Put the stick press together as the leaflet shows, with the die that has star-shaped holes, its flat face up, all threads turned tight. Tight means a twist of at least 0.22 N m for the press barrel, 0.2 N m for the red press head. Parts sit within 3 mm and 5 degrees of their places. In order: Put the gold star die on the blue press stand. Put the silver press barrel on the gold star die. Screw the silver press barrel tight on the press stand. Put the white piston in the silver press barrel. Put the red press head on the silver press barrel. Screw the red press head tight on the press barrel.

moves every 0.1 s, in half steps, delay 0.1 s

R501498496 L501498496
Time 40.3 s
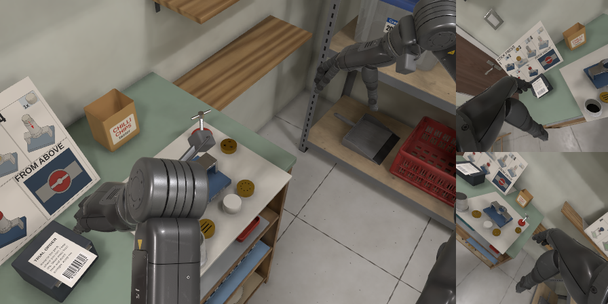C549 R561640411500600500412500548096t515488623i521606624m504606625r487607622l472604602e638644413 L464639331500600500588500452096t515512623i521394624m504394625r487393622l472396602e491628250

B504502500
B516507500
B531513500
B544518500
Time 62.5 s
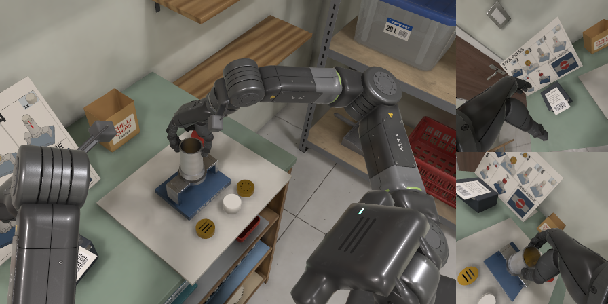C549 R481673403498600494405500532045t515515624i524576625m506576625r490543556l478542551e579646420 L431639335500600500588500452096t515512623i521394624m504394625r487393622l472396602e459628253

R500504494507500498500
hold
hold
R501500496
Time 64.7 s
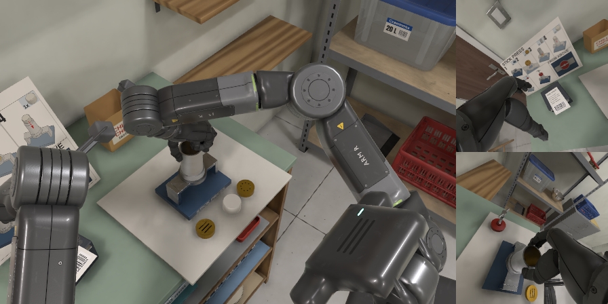C549 R481674402499600501584500555045t515516624i525576626m506576625r490543556l478542551e538619388 L431639335500600500588500452096t515512623i521394624m504394625r487393622l472396602e459628253

R501500498502532501500
hold
hold
hold
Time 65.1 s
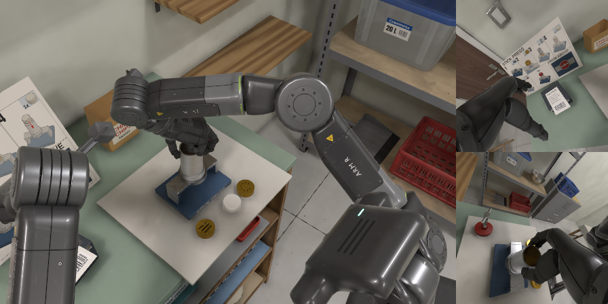C549 R481674402499600503595500532045t516516624i525576626m506576625r490543556l478542551e533618382 L431639334500600500588500452096t515512623i521394624m504394625r487393622l472396602e459628253

R503498499
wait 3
R500500500t501510499i499494499m500495499
R500500500498500499500t500502500i500499500m500499500
R500498500496500499500t500499500i500501500m500501500e492502491
R501496498496494499500t500499500i500502500m500501500e493498489
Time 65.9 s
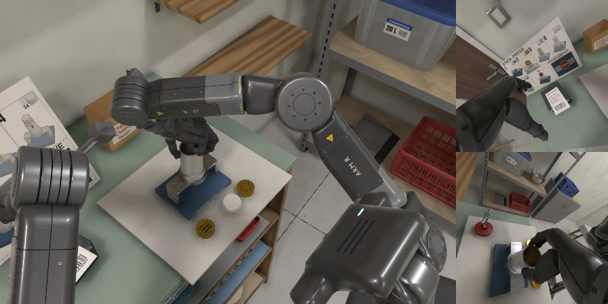C549 R481674402499600502595500532046t515516624i525577626m506577625r490543556l478542551e533618383 L431639334500600500588500452096t515512623i521394624m504394625r487393622l472396602e459628253

R501496498496472499500t501498500i500502500m500502500e509496505
R501498498498444499500t500497500i500502500m500502500e527498528
R502496501500412500500t500495500i500505500m500505500r500499502l500499502
R503496499500390500500t500497500i499505500m500505500r500497504l500499503
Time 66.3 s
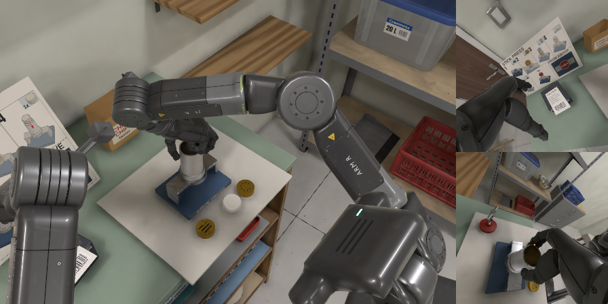C549 R481674402500600500588500547051t516514624i525580626m506580625r490543556l478542551e536617384 L431639335500600500588500452096t515512623i521394624m504394625r487393622l472396602e459628253

R503496499500378500500t500498500i499503500m500503500r500498506l501498506
R503498497500376500500i499500500r500499505l500499504e587496562
R503500499500376500500m500499500r500500503e591526582
R503498499499376502500r500500502l500500502
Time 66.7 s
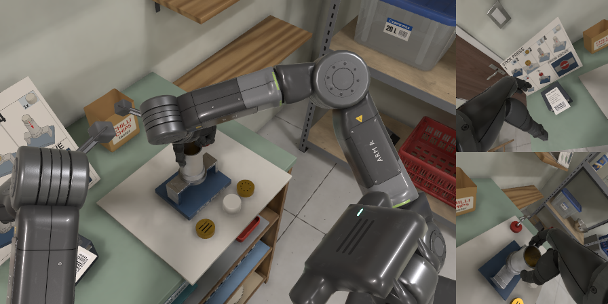C549 R481674402501600500531500595058t515511624i524584626m506584625r490541562l478540556e550613392 L431639334500600500588500452096t515512623i521394624m504394625r487393622l472396602e459628253

R502498501499376502500r500500502
R503496499500374500500r500500502
R503496499500374500500r500500502l501500502
R503498499500378500500
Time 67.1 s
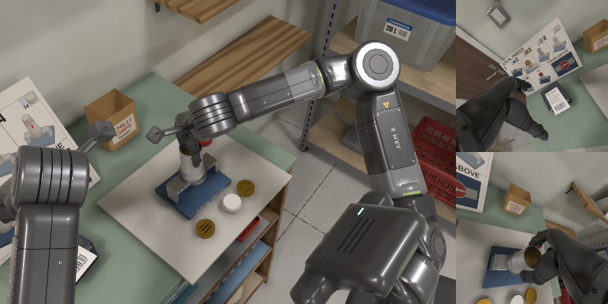C549 R481674402500600500451500587058t515510624i524583626m506583625r490541564l478540558e568621407 L431639335500600500588500452096t515512623i521394624m504394625r487393622l472396602e459628253

R500500500499386502500
R500500500499396502500
R500498500497418501500
R501498498498438499500e509526511
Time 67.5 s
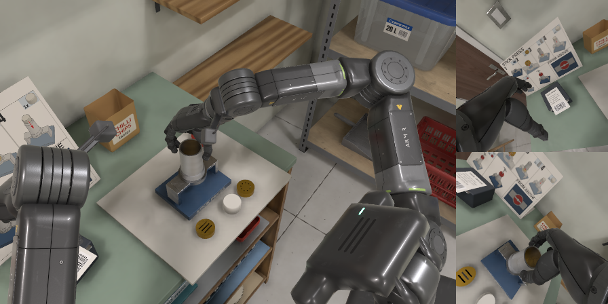C549 R481674402500600501405500530058t515510624i524583626m506583625r490541566l479540559e580634415 L431639335500600500588500452096t515512623i521394624m504394625r487393622l472396602e459628253

R501498498500466500500
R501498498500486500500
hold
hold
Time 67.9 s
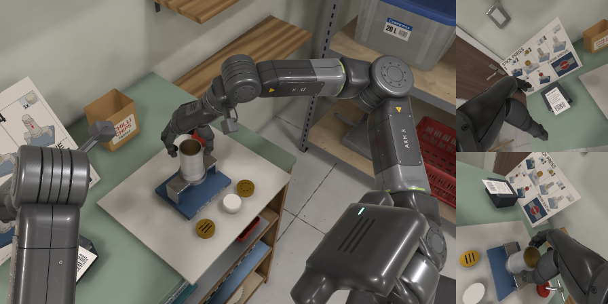C549 R481674402500600500400500501058t515510624i524583626m506583625r490541566l479540559e581637417 L431639335500600500588500452096t515512623i521394624m504394625r487393622l472396602e459628253

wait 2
Rt500503500i500498500m500497500
Rt500505500i500495500m500495500
R501498496500502500500m500495500
Rt500504500i500495500m500495500
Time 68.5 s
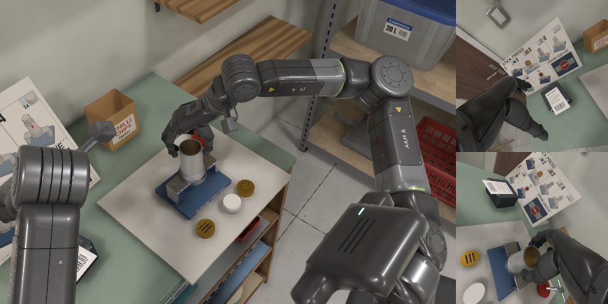C549 R481674403500600500400500501052t515513624i524580626m506580625r490541566l479540559e581637417 L431639335500600500588500452096t515512623i521394624m504394625r487393622l472396602e459628253

R501496496500508500500t500499500i500495500m500495500
R501496496500516500500i500494500m500499500
R501496496500536500500t500501500i500499500
R503498497501558498500t500507499i500497499m500497499
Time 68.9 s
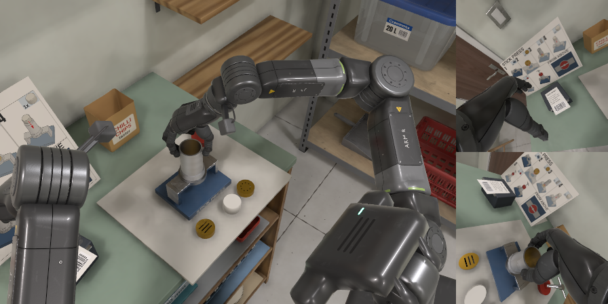C549 R480674402500600500400500509049t515513625i524576626m506577626r490541566l479540559e581637417 L431639335500600500588500452096t515512623i521394624m504394625r487393622l472396602e459628253

R503498499501586498500t501514498i499495498m500493498r500500497l500500498e476452477
R501498498502606501500t501516498i499491499m500491498
R501496498502618501500i499491499l501500497
R501496498502622501500t501515498i499490499m500490498r500500497e415452457
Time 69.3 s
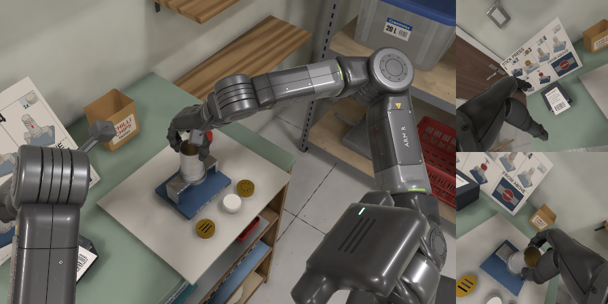C549 R481674402500600500421500561045t515516624i524576625m506577625r490540563l479540557e578629413 L431639335500600500588500452096t515512623i521394624m504394625r487393622l472396602e459628253

R501498498500622500500l501501498
R501498496500624500500r500500497l500500498
R501498496500624500500r500500497l500500498e397468435
R501498496500622500500
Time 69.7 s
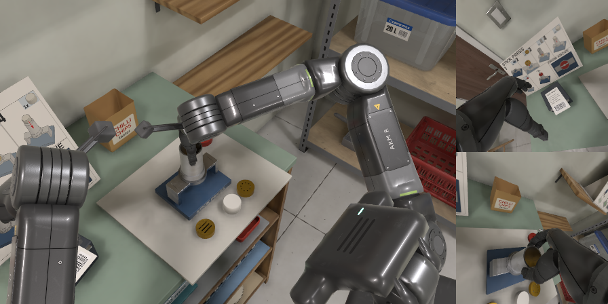C549 R481674403500600499490501599045t515516624i525576626m507577625r490540560l479540555e561621405 L431639335500600500588500452096t515512623i521394624m504394625r487393622l472396602e459628253

R501498496500622500500r500501497l500501498
R501498496500622500500e409512449
R503498497501614498500e421508445
R503498497499604497500r500501498l500501498e434494432
